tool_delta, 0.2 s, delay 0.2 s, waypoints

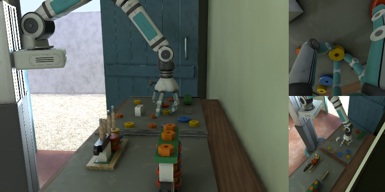R 93 328 1175, 0 100 0, 99 0 -15, 34, tips 0 -25 145, 101 -33 138, 15 20 146, -14 20 146, -101 -33 138. Base. Camera 358, -1 22 98, 100 3 0

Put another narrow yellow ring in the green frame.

R484495468500500500486t500506497i490503506m496495498r504495498l510503506 B500501500
